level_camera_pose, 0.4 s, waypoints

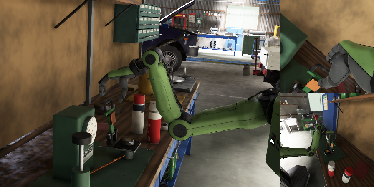R -92 305 1301, -22 96 17, -95 -25 20, 58, tips 15 10 124, 21 84 125, 4 83 125, -13 84 121. Camera 552, 1 22 98, 100 -6 0
R477576575478596517405475520058t500500500i500500500m500500500r500500500

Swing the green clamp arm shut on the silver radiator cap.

R472585578481597514406478526058
